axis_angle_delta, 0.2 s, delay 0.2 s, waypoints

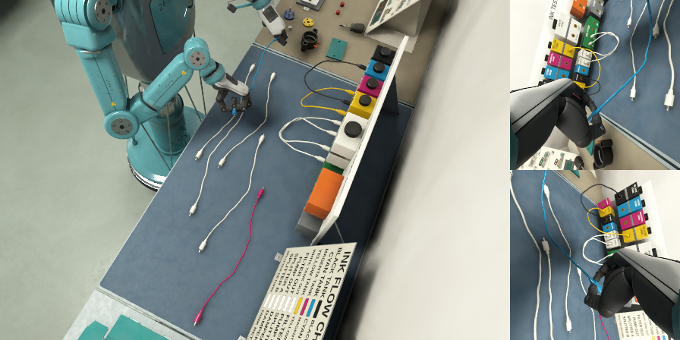R 386 -181 120, 12 -37 -92, 92 40 -5, 1, tips 18 35 106, 18 57 108, 6 44 64. L 421 151 120, 23 31 -92, -82 58 -1, 1, tips 17 -35 106, 19 -57 108, 7 -44 64. Base. Camera 604 -792 1088, -9 42 -90, 94 33 6

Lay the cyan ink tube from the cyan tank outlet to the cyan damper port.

right position: 0.9 4.4 3.2; rotation: -0.03 0.09 1.00 16.8; gripper: 0.1; thumb: 0.1 0.8 -0.4; index: 0.2 -0.8 -0.5; middle: 0.0 0.1 -0.1
left position: 0.5 0.2 3.1; rotation: 0.02 -0.01 -1.00 16.7; gripper: 0.0; thumb: 0.1 -0.7 -0.3; index: 0.1 0.8 -0.5; middle: 0.0 0.0 -0.1
base: 0.0 0.0 0.0
